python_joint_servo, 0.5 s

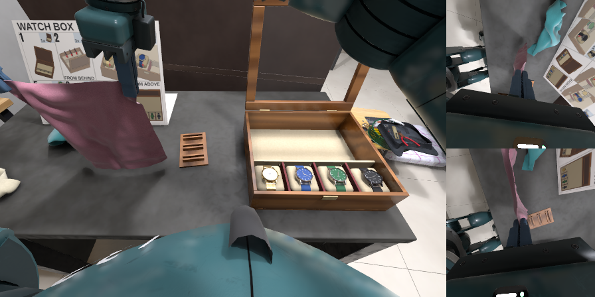R joints 111 -15 -81 62 -70 91 -14, 385 197 251, -1 19 -98, 100 9 0, 2. L joints 123 81 -94 98 -68 112 117, 369 421 256, 2 -20 -98, 100 5 1, 2. Torso joints 253. Base. Head 6 49. Camera 107 8 429, 66 7 -75, 10 -100 0
right.servo_j([1.943, -0.264, -1.420, 1.090, -1.226, 1.585, -0.248])
right.gripper.move(0.002)
left.servo_j([2.148, 1.409, -1.633, 1.705, -1.195, 1.962, 2.046])
left.gripper.move(0.002)
torso.move(0.253)
base.move(0.000, 0.000, 0.000)
head.move(0.100, 0.851)

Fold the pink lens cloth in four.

right.servo_j([1.909, -0.253, -1.445, 1.124, -1.246, 1.551, -0.238])
right.gripper.move(0.000)
left.servo_j([2.111, 1.432, -1.647, 1.733, -1.214, 1.914, 2.031])
left.gripper.move(0.000)
head.move(0.101, 0.851)
